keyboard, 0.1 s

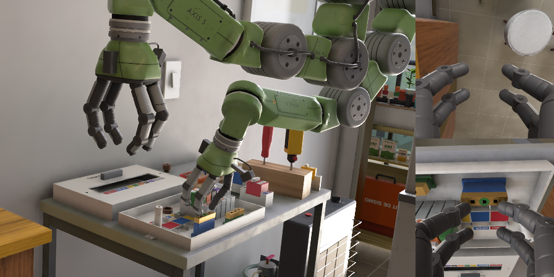R 16 398 1187, -28 94 20, -59 0 -81, 31, tips 18 -23 146, 18 23 147, -18 23 146, -18 -23 146. L -110 188 823, 0 100 0, 87 0 -50, 39, tips 18 28 146, 18 -27 146, -18 -27 146, -18 28 147. Base. Camera 1313, 2 21 98, 100 -8 0

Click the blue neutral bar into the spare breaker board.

R> f1 L> x1
